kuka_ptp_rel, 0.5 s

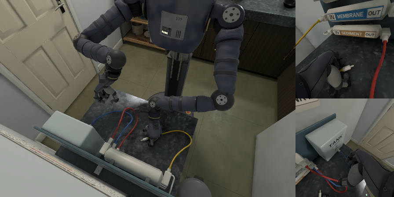R joints 66 33 -67 113 46 -115 146, 530 -136 254, 26 33 -91, 27 -93 -26, 20, tips 17 22 106, 17 71 108, 6 44 74, -10 40 66, -22 40 59. L joints 54 19 -101 90 11 -80 146, 532 47 1, 30 -28 -91, -70 -72 0, 20, tips 17 -23 106, 17 -71 108, 6 -44 74, -10 -40 66, -22 -39 59. Torso joints 819. Base. Camera 783 214 855, -49 -27 -83, -44 90 -4

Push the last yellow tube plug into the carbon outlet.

R: PTP_REL {A1 0.00, A2 0.00, A3 0.00, A4 -0.12, A5 0.00, A6 0.08, A7 -0.09}
L: PTP_REL {A1 -0.52, A2 -0.50, A3 -0.01, A4 -1.32, A5 -0.37, A6 0.76, A7 0.04}
L: GRIP(18.8)
L: SET_thumb({thumb_x 0.1, thumb_y -2.1, thumb_z -0.2})
L: SET_index({index_x 0.0, index_y 2.5, index_z 0.0})
